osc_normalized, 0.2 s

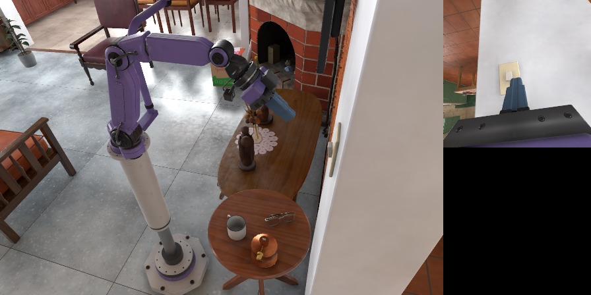R 612 -86 1264, 72 0 -69, 0 100 0, 0. Camera 697 -702 1720, -30 68 -67, 94 32 -10

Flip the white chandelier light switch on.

[0.155, -0.079, -0.021, 0.000, -0.073, 0.001, 1.00]
